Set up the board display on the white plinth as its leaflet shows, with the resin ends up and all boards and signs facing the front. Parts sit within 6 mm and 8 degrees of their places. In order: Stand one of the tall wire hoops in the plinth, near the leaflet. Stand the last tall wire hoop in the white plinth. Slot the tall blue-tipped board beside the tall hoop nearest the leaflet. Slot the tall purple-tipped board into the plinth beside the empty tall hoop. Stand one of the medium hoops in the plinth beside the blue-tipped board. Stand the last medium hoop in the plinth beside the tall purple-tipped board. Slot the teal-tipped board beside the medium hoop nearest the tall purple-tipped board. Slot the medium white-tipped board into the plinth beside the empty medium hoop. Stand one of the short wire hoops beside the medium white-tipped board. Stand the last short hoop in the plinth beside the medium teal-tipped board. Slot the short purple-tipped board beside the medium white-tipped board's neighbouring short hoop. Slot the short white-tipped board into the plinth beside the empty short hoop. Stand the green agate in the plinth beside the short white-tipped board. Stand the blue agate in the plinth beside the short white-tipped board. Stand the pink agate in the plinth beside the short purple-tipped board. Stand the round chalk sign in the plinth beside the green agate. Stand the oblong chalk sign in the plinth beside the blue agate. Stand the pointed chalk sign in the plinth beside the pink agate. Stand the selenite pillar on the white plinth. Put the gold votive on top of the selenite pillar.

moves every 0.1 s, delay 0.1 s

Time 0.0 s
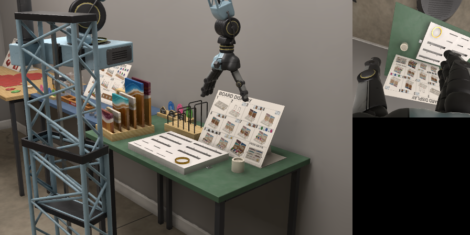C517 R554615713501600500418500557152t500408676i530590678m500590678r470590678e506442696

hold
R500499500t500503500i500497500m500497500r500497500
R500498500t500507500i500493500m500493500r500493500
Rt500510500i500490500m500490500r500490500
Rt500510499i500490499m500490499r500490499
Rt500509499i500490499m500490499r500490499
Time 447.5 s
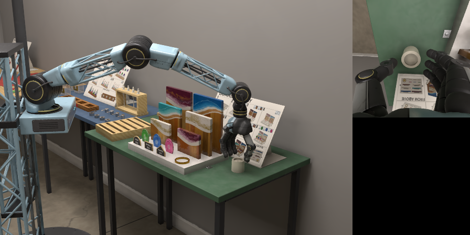C517 R570684714501600500436500577071t500452676i530546678m500546678r470547678e462573722

R499505500
R500505499
R500506500
R500506500
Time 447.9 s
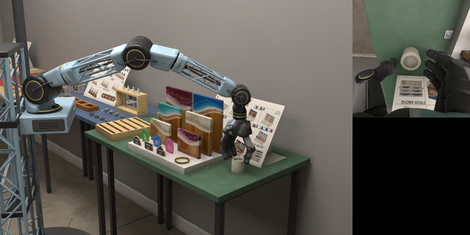C517 R570687714501600500436500577071t500452676i530546678m500546678r470547678e462574722

R500506500
R500505500
R500506500
R500506500
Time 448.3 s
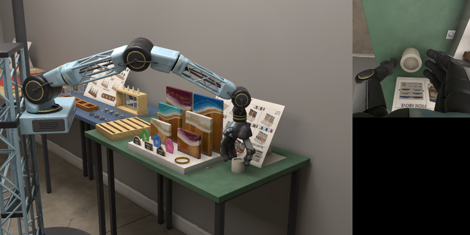C517 R570689714501600500436500577071t500452676i530546678m500546678r470547678e463576722

R500506500
R499506500
R499505500
R500505500
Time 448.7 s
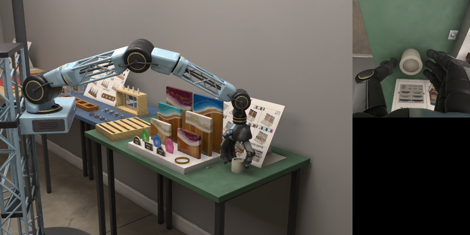C517 R570692714501600500436500577071t500452676i530546678m500546678r470547678e463577721

hold
R500501500
hold
hold
Rt500515500i500492501m500491500r500493501
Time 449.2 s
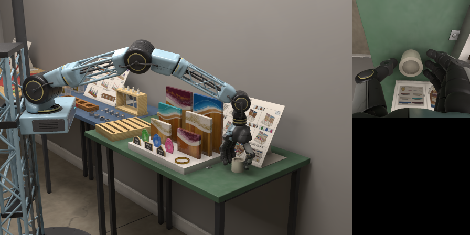C517 R570693714501600500436500577071t500452676i530546678m500546678r470547678e463578721

Ri500493501
Rt500514500i500492501m500491500r500493501
Rt500511500i500492501m500492501r500492501
Rt500514499i500491500m500492500r500492500
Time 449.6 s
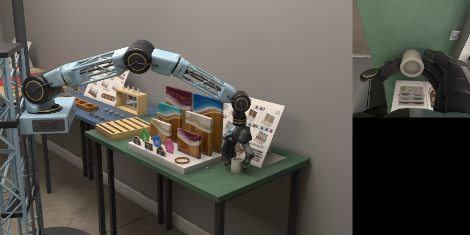C517 R570693714501600500436500577053t500463676i530539679m500539678r470540679e463578721

Rt500515499i500491500m500491500r500491500
Rt500517497i500491499m500488498r500491500
Rt500518495i500491499r500491500
Rt500518494i500492499m500487498r500491499
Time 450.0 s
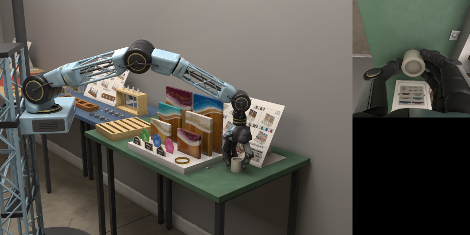C517 R570693714501600500436500577050t500468677i530529679m500541680r470530679e463578721

Rt500516494i500491499r500492499
hold
hold
R500491500t500501499i500493498r500493498
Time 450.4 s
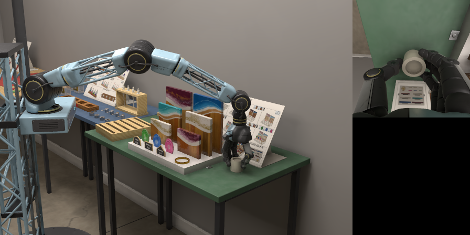C517 R570693714501600500436500577050t500469677i530526679m500542680r470526679e463578721

R499482500t500502499i500489497r500489497
R495473498t500504498i500488496r500488496
R489472496t500510497i500488496r500488496
R481473492t500516496i500489496m500490498
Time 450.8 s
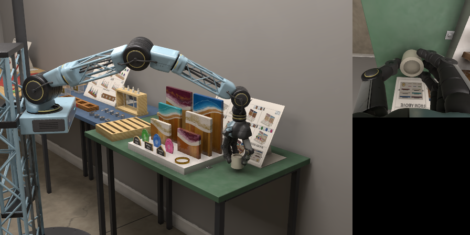C517 R569687714501600500436500576051t500463677i530521678m500537679r470521678e462573721

R471477490t500521494m500490498
R460479487
R453481485
R448484485
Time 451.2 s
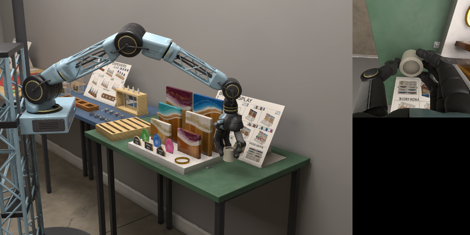C517 R557678710502600500436501577050t500463676i530520678m500536679r470519678e453557718

R446487487t500508499i500501500r500501500
R448491493t500514498i500502500r500502500
R451494500t500516498i500502500r500503500
R456498510t500517497r500501500
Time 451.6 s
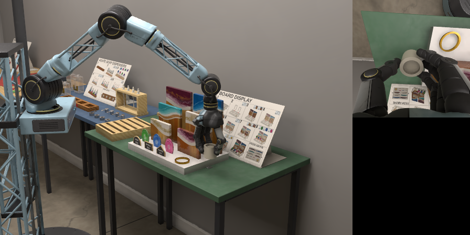C517 R535673705502600500436501577050t500463677i530522678m500537679r470521678e438539714

R460501518t500519496i500497499r500498500
R464505526t500521494i500494498r500494499
R467508529
R474510526
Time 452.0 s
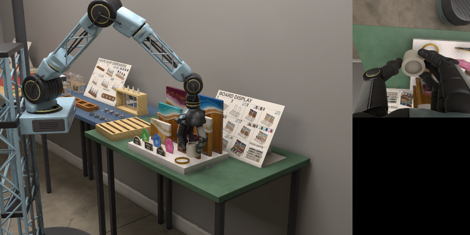C517 R518673712502600500436501577050t500467677i530525679m500540680r470525679e429529717

R481511520e499495513
R489511512e503499509
R494509507e504502503
R498505502
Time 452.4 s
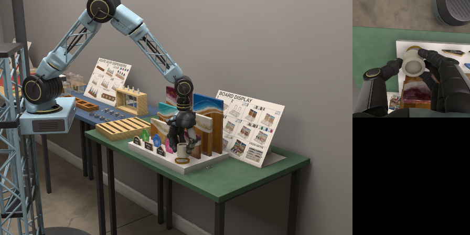C517 R509678721501600500436501577050t500468677i530525679m500541680r470524679e428526722

R499503500
hold
hold
hold
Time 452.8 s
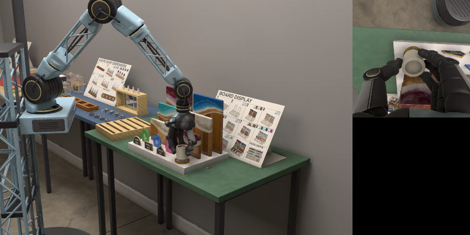C517 R509680721501600500436501577050t500468677i530525679m500541680r470524679e429527721

R500500501
R500501501501500501500
R500503501502500502500
R500504500
R500505501
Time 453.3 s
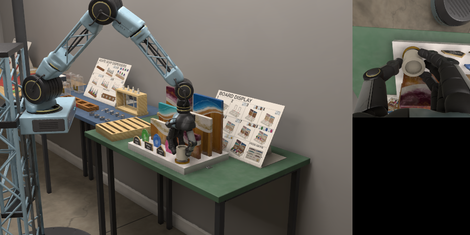C517 R509681721499600502436498577050t500468677i530525679m500541680r470524679e430528720

R499504501
R499503500
R500503500
R500504500
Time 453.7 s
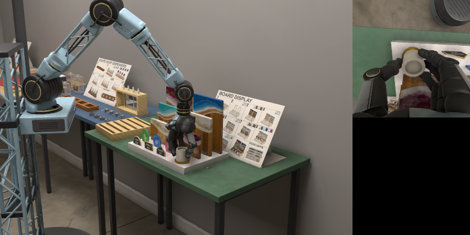C517 R509683722499600502436498577050t500468677i530525679m500541680r470524679e431529720

R500504500
R499503500
R499503500
hold
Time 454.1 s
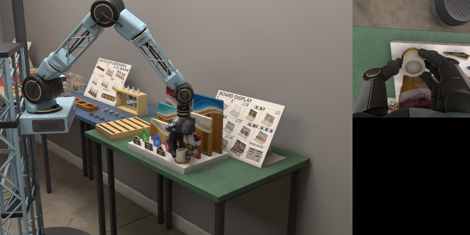C517 R509685722499600502436498577050t500468677i530525679m500541680r470524679e432530720

R500499500t500503499i500493499
Rt500504498i500490498r500490497
Rt500506497r500488496
Rt500511496i500489497r500488496
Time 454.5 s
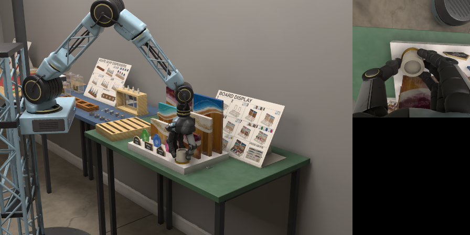C517 R509685722499600502436498577051t500464677i530522679m500538679r470522678e432530720

Rt500516495i500489497
Rt500520494
R501500499t500508499i500499500m500491499r500499500
R501499499t500502500i500499500m500497500r500499500
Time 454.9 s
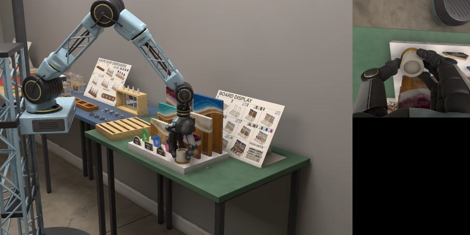C517 R509685722499600502436498576050t500465676i530521679m500538679r470521678e432530720

Rt500499500i500500499m500500499r500499500
R501499499t500499500m500500499r500500499
Rt500499500i500500499
Rt500499500i500501500m500501500r500501500
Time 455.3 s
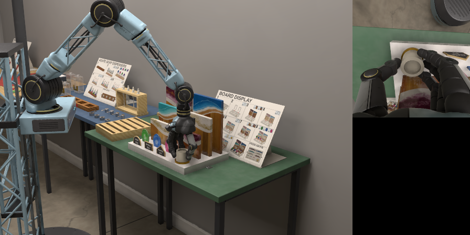C517 R509685722499600502436498577054t500463676i530523678m500540679r470523678e432530720

Rt500496500i500503500m500502500r500503500
Rt500493500i500508500m500506500r500509500
Rt500491499i500514499m500509499r500514499
Rt500490500i500517499m500510499r500523499
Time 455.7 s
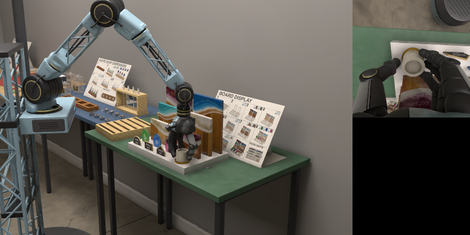C517 R509685722499600502436498577062t500459676i530529678m500544679r470529678e432530720

Ri500516500m500506500r500515500
Rt500501500i500504500m500500499r500502500
R500494500t500505500i500495500m500494500
R500485500i500495500m500491500
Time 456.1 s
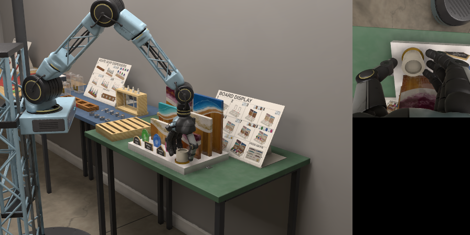C517 R509685722499600502436498577074t500453676i530543678m500550678r470543678e432530720

R500477501t500505500i500496500m500489500r500495500
R500473501t500505500i500498500m500495500
R501467505t500505500m500495500
R501461511t500503499i500498500m500499500
